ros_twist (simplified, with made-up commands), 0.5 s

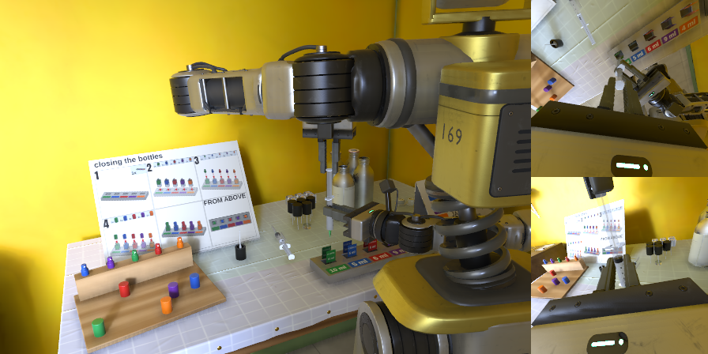R 327 131 913, 80 60 -2, 60 -80 0, 15. L 332 136 1015, 0 0 -100, -47 -88 1, 16. Base. Camera -532 367 1293, 94 -9 -31, -11 -99 -4

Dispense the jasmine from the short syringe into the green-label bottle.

right_twist: {linear: {x: 0.000, y: 0.001, z: 0.001}, angular: {x: 0.00, y: 0.00, z: 0.00}}
right_gripper: {position: 0.000}
left_twist: {linear: {x: -0.001, y: -0.001, z: -0.011}, angular: {x: 0.00, y: 0.00, z: 0.00}}
left_gripper: {position: 0.009}
cmd_vel: {linear: {x: 0.000, y: 0.000}, angular: {z: 0.000}}
